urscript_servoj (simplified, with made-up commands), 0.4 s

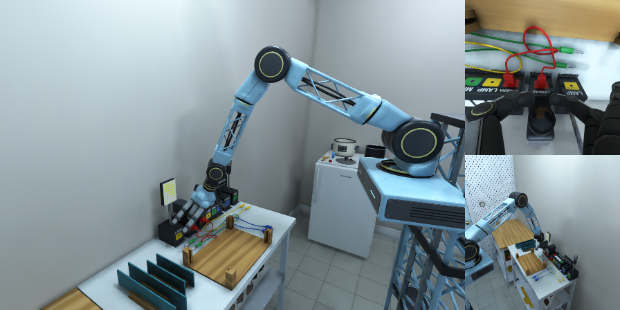R joints -1 58 -4 99 -17 0 -58, 833 -30 101, 39 -5 -92, 24 97 5, 25, tips 0 -25 158, 30 125 157, 0 23 160, -30 125 156. Torso joints 757. Camera 382 921 710, 27 -92 -28, -96 -29 1
servoj([-0.0249, 1.0140, -0.0627, 1.7289, -0.2983, 0.0021, -1.0146])
rq_move(214)
set_thumb([0.000, -0.025, 0.158])
set_index([0.030, 0.125, 0.157])
set_middle([0.000, 0.023, 0.160])
set_ring([-0.030, 0.125, 0.156])
set_torso([0.757])

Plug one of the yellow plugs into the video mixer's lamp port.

servoj([0.0242, 0.9516, -0.0244, 1.7586, -0.3181, 0.0477, -1.0290])
rq_move(231)
set_thumb([0.000, -0.020, 0.158])
set_middle([0.000, 0.018, 0.160])
set_ring([-0.030, 0.125, 0.157])
